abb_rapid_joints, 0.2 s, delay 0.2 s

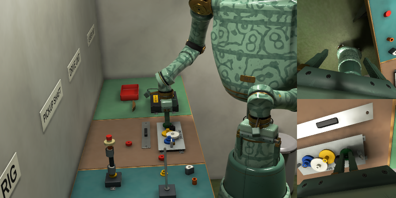R joints -36 22 9 117 53 -96 87, 158 -363 44, 0 1 -100, -82 -57 -1, 13. L joints 13 -2 -17 97 54 -138 71, 388 136 125, 0 0 -100, 0 -100 0, 110. Torso joints 492. Base. Camera 1496 508 808, -75 -54 -38, -57 82 -6
T_ROB_R: MoveAbsJ [-36.0,22.4,9.1,116.7,53.2,-96.0,86.6], vmax, fine, tool0;
T_ROB_R: g_MoveTo 12.9;
T_ROB_L: MoveAbsJ [13.0,-1.9,-17.4,96.9,54.4,-138.5,70.8], vmax, fine, tool0;
T_ROB_L: g_MoveTo 110.0;
Set_torso [492.4];
Set_base [0.0,0.0,0.0];

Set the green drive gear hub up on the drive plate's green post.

T_ROB_R: MoveAbsJ [-35.9,22.4,9.0,116.2,53.0,-95.5,86.2], vmax, fine, tool0;
T_ROB_R: g_MoveTo 27.9;
T_ROB_L: MoveAbsJ [13.0,-2.0,-17.5,96.9,54.4,-138.5,70.9], vmax, fine, tool0;
